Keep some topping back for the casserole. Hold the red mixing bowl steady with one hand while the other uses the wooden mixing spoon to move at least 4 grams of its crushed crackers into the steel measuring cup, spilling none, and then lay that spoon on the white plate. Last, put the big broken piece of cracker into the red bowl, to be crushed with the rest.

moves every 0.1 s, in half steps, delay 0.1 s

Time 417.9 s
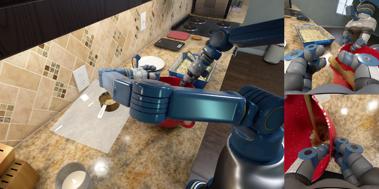C542 R543609396449586494555538574001t500487616i515511620m485511620e619536345 L511602406592513536539471413023t500523608i515478609m485478610e499569324

hold
hold
hold
hold
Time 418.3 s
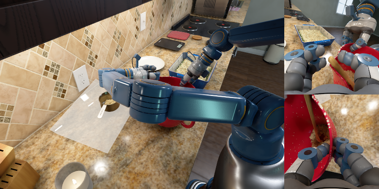C542 R543609396449586494555538574001t500487616i515511620m485511620e619536345 L511602405592513536539471413023t500523608i515478609m485478610e499569324

hold
hold
hold
hold
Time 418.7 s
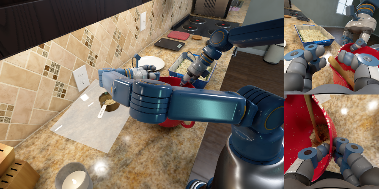C542 R543609396449586494555538574001t500487616i515511620m485511620e619536345 L511602405592513536539471413023t500523608i515478609m485478610e499569324

hold
hold
hold
hold
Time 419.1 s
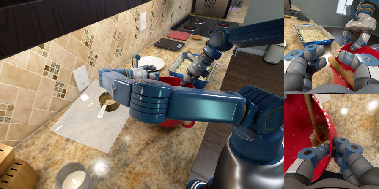C542 R543609396449586494555538574001t500487616i515511620m485511620e619536345 L511602405592513536538471412023t500523608i515478609m485478610e499569324

hold
hold
hold
hold
